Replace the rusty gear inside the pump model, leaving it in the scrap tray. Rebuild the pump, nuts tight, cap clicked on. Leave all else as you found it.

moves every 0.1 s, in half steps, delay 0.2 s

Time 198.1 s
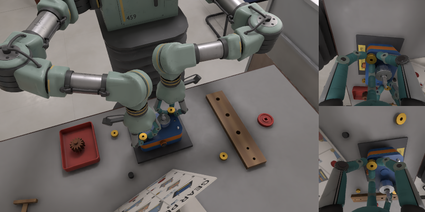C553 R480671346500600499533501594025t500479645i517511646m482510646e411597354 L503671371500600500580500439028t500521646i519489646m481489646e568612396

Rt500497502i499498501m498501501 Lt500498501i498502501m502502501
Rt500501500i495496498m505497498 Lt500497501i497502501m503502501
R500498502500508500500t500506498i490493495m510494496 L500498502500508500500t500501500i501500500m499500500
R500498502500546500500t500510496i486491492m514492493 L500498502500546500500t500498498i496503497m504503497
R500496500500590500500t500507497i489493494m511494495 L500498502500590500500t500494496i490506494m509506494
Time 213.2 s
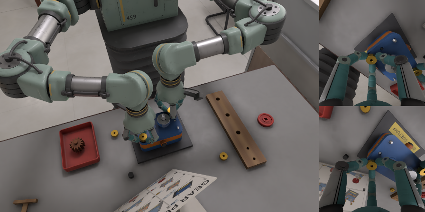C553 R480671346500600500590500543024t500479646i517509645m483510646e410602354 L503671371500600499513499401024t500519645i517489646m482491646e568604395

R500498502498378500500t500502501i502502501m499501501e508470501 L501498504500378500500t500499502i501499501m502501501
R500498502500416500500t500501500i497499499m503499499 L501498504500416500500t500499500i496502498m503501499
R500496502500468500500t500507497i490495496m510495496 L500498502500468500500t500494497i488506494m510506495
R500498502500536500500t500512494i483491491m517491491 L500498502500536500500t500489494i482510491m517510491
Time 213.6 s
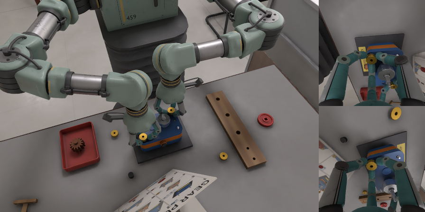C553 R479671346500600499541501591025t500479646i518510646m482510646e411598354 L503671371500600500574500433025t500519646i519489647m482490646e568609395

R500496502500582500500t500510495i487493493m514492493 L500498502500580500500t500493497i489506495m511507495
R501496504500574500500 L500496502498574500500t500493497i489507495m512506494
R501496504500540500500t500507497i490495495m509494495 L500496502498540500500t500492496i487509493m514507493
Lt500490495i486510492m515508491
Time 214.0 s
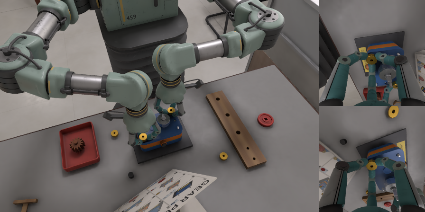C553 R479671346500600500561500579021t500481645i516508645m484509645e411598354 L503671371500600500557500418021t500518645i516490645m483491646e568609395

L502496502500502500500t500492496i487509493m513507493
Lt500490496i486510492m515508492
Lt500490495i485510491m516509491
R500496502500508500500 L500496502500508500500
R500496502500546500500 L500496502500546500500
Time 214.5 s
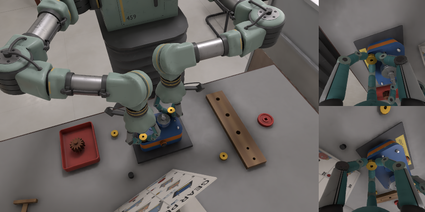C553 R480671346500600500568500573021t500480645i516508645m484509645e411599354 L503671371500600500549500413021t500518645i516490645m484491645e568607395

R500496502500582500500t500506498i492497497m507495497 L500496502500582500500t500492497i488508494m512506494
R500496502500572500500t500502499i497499499m502498499 L502496502500574500500t500497499i496503498m504502498
R500496502500530500500t500499500i501500500m499500500 L502496502500530500500t500501500i501500500m499500500
R500496502500464500500i501500500 L500496500498464500500t500501500i501499500m499499500e502522502
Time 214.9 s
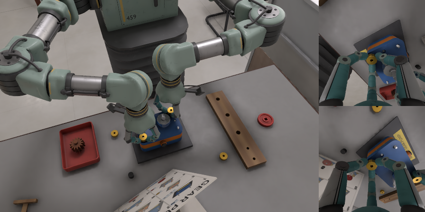C553 R480671346500600500584500554021t500480645i516508645m484509645e410601354 L503671371500600500526500403021t500518645i516490645m484491645e568605395

R501498504498412500500 L500498502498410500500i501500500
R500498502498380500500 L500498502500380500500
R501498504498378500500t500502501i502502501m499502501 L501500504500380500500t500499501i502500501m502501501
R500496502500416500500t500501500i497499499m503499499 L500498502500416500500t500499500i497502499m503501499
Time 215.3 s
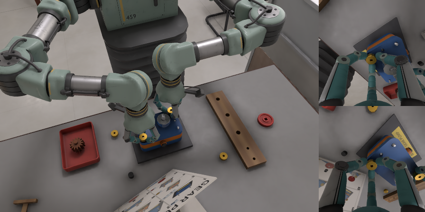C553 R480671346500600500579500562025t500479646i518509645m482509646e411600354 L503671370500600499534499406024t500519645i518489646m482490646e568607395

R500496502500468500500t500507497i489495495m510495495 L498498502500468500500t500494497i489506495m510506495
R500498502500536500500t500513494i483491491m517491491 L500498502500536500500t500488494i482510491m516509491
R501498504500588500500t500511495i487492493m514492493 L500496502500590500500t500493496i488507494m510507494
R501496504500620500500i487493493 L500496502500620500500t500493497m510505495
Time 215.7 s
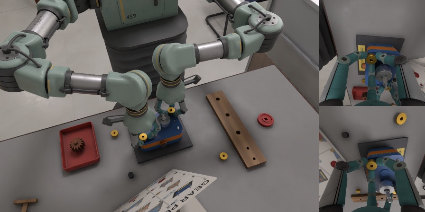C553 R479671346501600499534500594022t500480646i516509645m484509645e411597354 L503671371500600500579500439023t500518645i518490646m483490646e568612396

R501496504500622500500t500507497i490495496m509494496 L500496502500622500500t500495498i493505496m507504496
R501496504500584500500t500503499i496499499m503498499 L502496502500584500500t500498499i497502499m503501499
R500496502500534500500t500499500i501501500m499500500 L502496502498532500500t500501500i501500500m500499500
R500498502500464500500m499500500 L500496502498464500500i501500500m500499500
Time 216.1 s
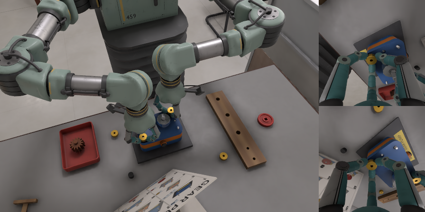C553 R480671346500600499583500555021t500481646i516508645m485509645e410601354 L503671371500600500527500404021t500518645i516490645m483491645e568606395

R500498502500412500500m500500499 L500496502500412500500t500501500
R501498504500380500500 L500498502500380500500
R501498504500378500500t500502501i502502501m499502501 L500498502500378500500t500503502i498502501m498499501
R500498502500416500500t500502500i498499500m503499500 L501498504500416500500t500499500i497502499m502502499
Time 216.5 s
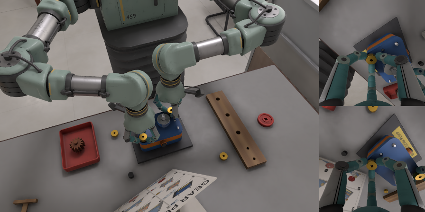C553 R480671346500600499579500562024t500479646i518509645m482509646e410601354 L503671371500600500534499406025t500519645i518489646m482489646e568606395

R500496502498468500500t500507497i490495496m509494496 L501498504500468500500t500493498i489506495m510506496
R500496502500536500500t500513493i483491491m516490491 L500498502498536500500t500487494i483510490m517510491
R501496504500588500500t500511495i487493493m513492493e504510499 L500498502498588500500t500490496i485508492m514508493
R500496502500620500500 L500496502500620500500t500494497i489507494m510506495
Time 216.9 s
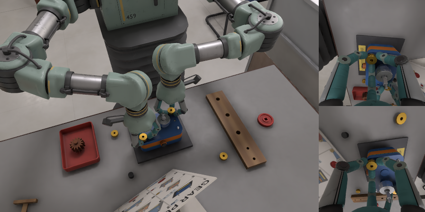C553 R479671346501600500534500594023t500480646i517509645m484510646e411598354 L503671371500600500579500439023t500519645i518490646m483490645e568611395

R500496502500622500500t500507497i490496496m509494495 L500496502500622500500t500495498i491505496m508505496
R500494502500584500500t500503499i497499499m503498499 L500496500500586500500t500498499i497502499m503502499
R500496502500532500500t500499500i501500500m499500500 L500496500500532500500t500501500i501500500m500499500
R500496502500464500500t500499500i501501500m499500500 L500496502500464500500i502500500m499499500
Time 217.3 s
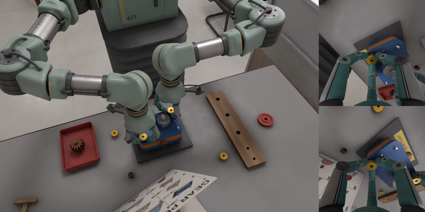C553 R480671346500600499583500555021t500481646i516508645m485510645e411600354 L503671371500600500527500404021t500518645i517490646m484491645e568605395

R500496502500412500500 L500498502500412500500t500501500
R500496502500380500500 L500498502500380500500
R501498504498378500500i499501500 L500498502500378500500t500499501i501499500m498499501
R501498504498416500500t500506498i492496497m508495497 L501498504500416500500t500497499i494503498m505503498
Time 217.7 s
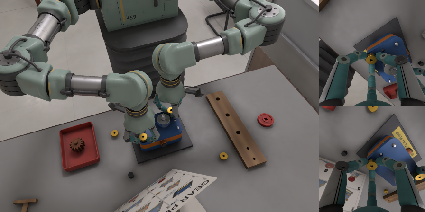C553 R479671346500600500579500562024t500479646i518509645m483510646e411600354 L503671371500600500534500406025t500519645i519489646m482489646e568606395

R500498502498468500500t500512495i485492493m515491493 L501498504500468500500t500492497i487507494m512507495
R500496502500536500500i486491493m514492493 L500498502500536500500t500488493i481510490m518510490
R500496502500588500500t500508496i490493495m510495495 L500498502500588500500t500493497i488506495m510506495
R500496502500620500500 L500496502498620500500
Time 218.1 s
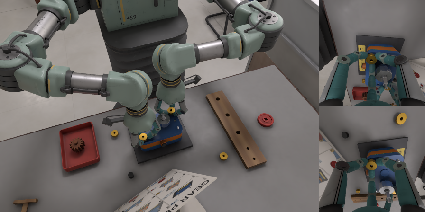C553 R480671346500600499534501594021t500481646i516510645m484509645e411597354 L503671371500600500579500439022t500518645i518491646m484491645e568610395

R500498502500622500500t500506497i492496496m507495496 L500496502498622500500t500495498i492505496m508504496
R498496502500584500500t500502499i497499499m502498499 L500498502500584500500t500498499i497502499m503501499
R498496502500534500500t500499500i500501500m499500500 L500498502500532500500t500500499i501500500m500499500
R498498502500464500500t500499500i501501500m499500500 L500496502500464500500t500501500
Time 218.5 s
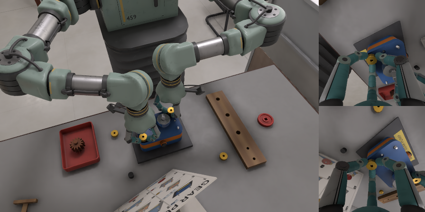C553 R480671346500600499583501555021t500481645i517509645m485510645e411601354 L503671371500600499527499404021t500518645i516490645m483492645e568605395

R500498502500412500500t500499500 L500498502500412500500e502536502
R500498502500380500500 L500498502500380500500
R501496504500378500500t500502501i498499501m498501501 L500498502500378500500t500499502i501499501m498499501
R501498504500416500500t500501500i497499499m503498499 L500498502500416500500t500498499i494502498m505503498
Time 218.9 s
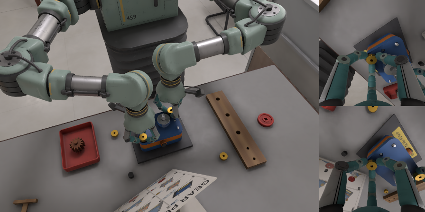C553 R479671346500600499579500561025t500479645i518510646m483510646e410600354 L503671371500600500534500406024t500519645i519490646m482490646e568605395

R501498504500468500500t500507497i490494495m510494495 L501498504500468500500t500492497i487507494m512506495
R500498502500536500500t500511495i486491492m515491492 L501498504500536500500t500488494i481510490m517510491
R500496502500588500500t500508496i490493495m511494495 L500498502500588500500t500493496i488505494m510506495
R500496502500620500500m509494496 L500496502500620500500t500493497i490505495
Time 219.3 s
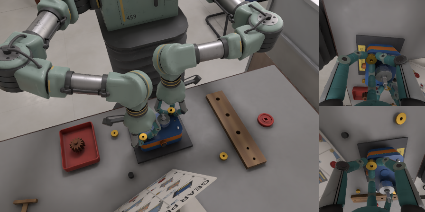C553 R480671346500600500534500594022t500480646i516510645m484509645e411597354 L503671371500600500579500439022t500518645i518491646m484491645e568611395

R500496502500622500500t500505498i493496497m506495497 L500496502500622500500t500495498i493504497m508503497
R498496502500584500500t500502499i497499499m502498499e504510499 L500496502498584500500t500498500i497502499m503501499
R498496502500532500500t500499500i500501500m499500500 L500496502498532500500t500501500i501500500m500499500
R498496502500464500500i501501500m499500500 L500498502500464500500t500502500i502500500m499499500
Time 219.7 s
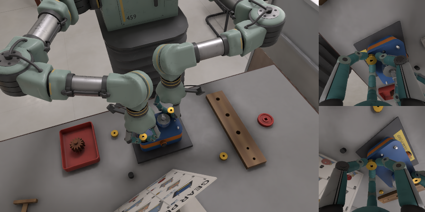C553 R480671346500600500583500555021t500481645i516509645m485510645e411601354 L503671371500600500527500404021t500518645i516491645m483492645e568605395

R500496502498412500500 L500498502500412500500
R500498502498380500500 L498498502500380500500
R500498502498378500500t500502501i502500501m498501501 L500498502500378500500t500498501i500498501m499499501
R501498504500416500500t500503499i495497498m505497498 L500498502500416500500t500499500i496501499m503501499
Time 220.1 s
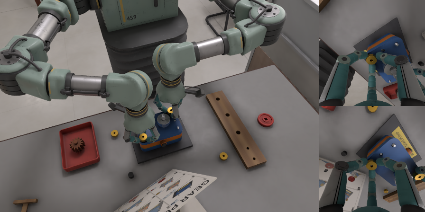C553 R479671346500600500579500561024t500479645i517511646m483510646e411600354 L503671371500600500534500406025t500520646i519491646m481490646e568606395

R501496504500468500500t500508496i488493494m512493494 L500498502500468500500t500493497i489505495m510505495
R501496504500536500500t500512494i482489490m518489490 L499498504500536500500t500488494i482510491m517509491
R500496502500588500500t500510496i487492493m514492493 L498498502500590500500t500492496i488506494m510506495
R500496502500620500500 L500496502500620500500m509505496
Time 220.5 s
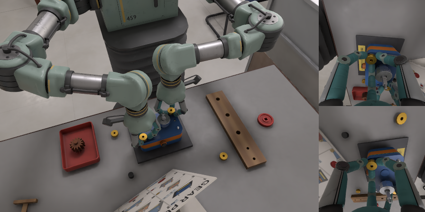C553 R480671346501600499534500594022t500481645i516510645m484509646e411597354 L503671371500600500579500439023t500519646i518490646m484490645e568610395

R498496502500622500500t500508497i490495495m509494495 L500496502500622500500t500495497i492505496m507503497
R498496502500584500500t500503499i496498499m503498499 L500496502500584500500t500498499i497502499m503501499
R498496502500534500500t500499500i501500500m499500500 L500496502500532500500t500501500i501500500m500499500
R500496502500464500500i501500500 L500496502498464500500t500501500i502500500m500499500
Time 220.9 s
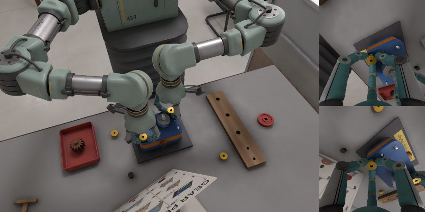C553 R480671346500600499583500555020t500481645i516509645m485509645e411601354 L503671371501600500527500404021t500518645i516490645m483492645e568605395

R501496504500412500500 L501496504498410500500t500501500
R500498502500380500500 L501498504500380500500
R500498502500378500500i499499500 L500498502500378500500t500499501i501499500m498498501
R500498502500416500500t500506498i492496497m508496497 L500498500500416500500t500498499i494503498m504502498
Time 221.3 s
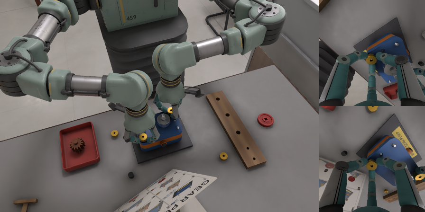C553 R480671346500600499579500562024t500480646i518510646m483510646e411600354 L503671371500600499534499406025t500519645i519490646m482490645e568605395

R501498504500468500500t500512495i485492492m515492492 L500498502500468500500t500492497i487507495m512507495
R501496504500536500500m515492492 L501498504500536500500t500490495i484509492m515509492e500500500
R501496504500588500500t500507497i489493494m512495494 L500498502500590500500t500493497i488506495m509506496
R498496502500620500500i489494495m511495495 L500498502500620500500t500493497m509504496
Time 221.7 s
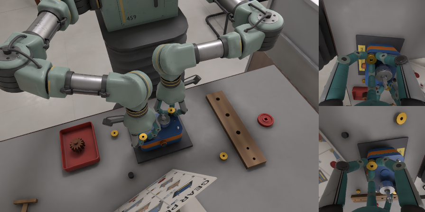C553 R480671346500600500534500594021t500481645i516509645m483508645e411597354 L503671371500600500579500439022t500519645i517491646m484491645e568610395

R499496504500622500500t500509496i487494494m512494494e500520498 L500496502500622500500i490507495
R499496504500586500500t500511495i484493492m514492492 L500498502500584500500t500492497i489510494m513503495
Rt500512494i482493490m515490491 Lt500491496i488511492m515504493
L501498504498510502500t500490495i486513490m517505491
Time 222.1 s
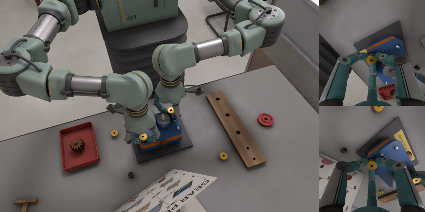C553 R480671346500600499583500556021t500481645i517508645m485509645e410601354 L503671371501600500527500404020t500517645i516489645m483493645e568605395

L503498504i486514490
Rt500511495 Lm517504492
Rt500509497i487494494m512493494 Lt500493497i489510494m512503495
Rt500503499i495498498m504497498 Lt500498499i496503498m504501498
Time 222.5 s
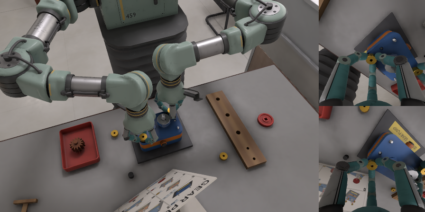C553 R480671346500600499592500540020t500482645i516508645m485509645e410601354 L503671371500600500509500400020t500517645i516490645m484493645e568603395

R501496504500492500500t500499500i501500500m499500500 L502498502500492500500t500501500i501500500m499500500
R501496504500454500500i501501500m499501500 L500498502500454500500t500501500i501499500m499499500
R501498504500410500500 L500498502500410500500t500501500i501500500
R501498504498380502500t500500499 L501498504500380500500
R500498502498378500500t500498501i498500501m499501501 L501498504500378500500t500503502i502500501m502499502
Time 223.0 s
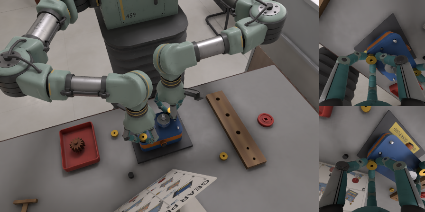C553 R480671346501600499588500547024t500480646i518509646m482509646e410601354 L503671370500600500518500402023t500519645i517488646m482492645e568604395

R500496502500416500500t500505499i492496497m508496497 L500498502500416500500t500499500i496503498m504500499
R500496502500468500500t500514494i483490490m518490490 L500498502500468500500t500490496i486509493m514507493
R500496502500536500500t500520490i476486484m525486484 L500498502500536498500t500481491i477514486m522512486
R500496502500588500500 L500496502500590500500t500485492i479512487m520511487
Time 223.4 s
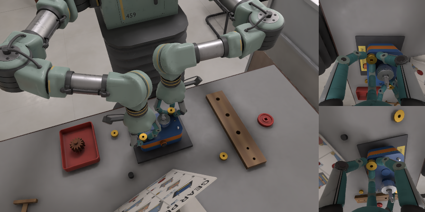C553 R479671346501600500537500593024t500479646i516510646m483510646e411597354 L503671371500600500577500436025t500521646i518489646m483491646e569610396

R500496502500620500500 L500496502500620500500t500490495i485510492m516507492
R499496504500622500500t500514493i481491489m516489490 L500496502500622500500t500492496i489509494m513505494
R499494504500586500500t500505498i493498497m505495497 L500494502500584500500t500498499i496504498m505501498
R500494502500534500500t500498500i500504500m498498500 L500496502500534500500t500501500i501501500m500499500
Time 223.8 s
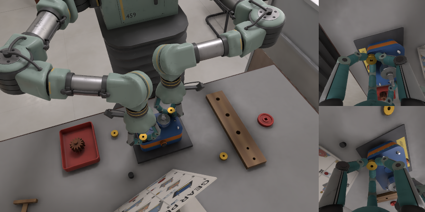C553 R480672346500600500571500571020t500481645i517506645m487511645e411600354 L503672371500600500545500411020t500517645i515489645m483493645e568606395

R500494502500464500500t500497500i501504500m497498500 L500496502500464500500t500501500i502501500m500498500
R502496502500412500500t500498500i500504500 L500496502498412500500t500501500
R500498502498380500500i499503500m499497500 L502498502498380500500
R500498502498380500500t500501501i501504501m496498501 L500498502500378500500t500502501i503501501m503499501
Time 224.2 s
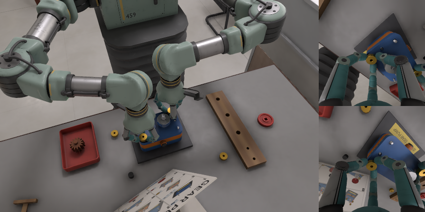C553 R479671346500600500588500548023t500480645i518505645m486513645e410601354 L503671371500600500518500402024t500519645i516487646m481493645e568603395

R501498504500416500500t500501500i497501499m502497499 L501498504500416500500t500496499i493506497m508502497
R501498504500468500500t500509497i486494494m513492494 L500498502500468500500t500487495i483511491m518508491
R500498502500536500500t500517492i477487487m523487486e506502499 L500498502500536500500t500481490i475515484m524513484
R500496502500588500500t500515493i480489489m520488488 L500498502500588500500t500488494i482509490m516510490
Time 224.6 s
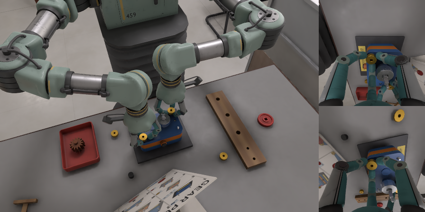C553 R480671346501600499537500593025t500479646i518510646m482510646e411597354 L503671371500600500577500437024t500519645i519489646m483491646e568609395

R500496502500620500500m519487488 L500496502500620500500t500490495i484509491m516509491
R498496502500622500500t500517491i476491486m518484487 L498496502500624500500t500489495i485511491m519507490
R497496505502586500500t500518490i473492485m517482486 L498496502500586500500t500487493i485514489m524507487
R497496507502542500500i472494485m515481487 L500496502500540500500t500486492i484518488m525504487
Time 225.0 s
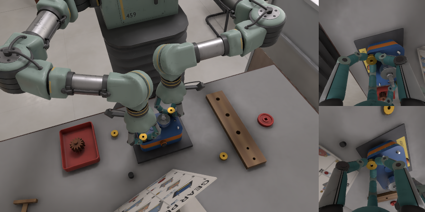C553 R480671346500600499571500571020t500481645i518505645m488512645e411599354 L503671371500600500546500411020t500517645i514488645m482494645e568605395

R500496502500512500500t500517491i474497486m516478486 Lt500484491i483522486m526502486
Ri475499487m517476485 Lt500485492i484523486m526501487
Li484524486m527500487
R500496502t500512494i481496490m515483489 L501496504t500489494i485516489m520503490
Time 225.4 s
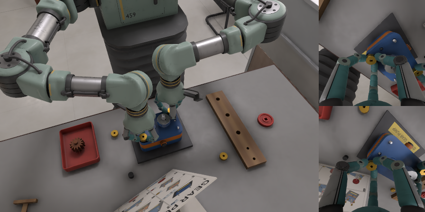C553 R479672346500600500592500540019t500482644i516502644m488514645e410601354 L503672370500600500510500400019t500516644i512486645m483498644e568602395

Rt500504498i493500497m505493497 Lt500496498i496506497m507500497
R500496502500492500500t500499500i501500500m499500500 L501496504500494500500t500501500i501500500m499500500e500510500
R500496502500454500500t500499500i501501500m499500500 L501496504500456500500t500501500i502499500m499499500
R500496502500410500500m499500500 L501496504498410500500i501500500
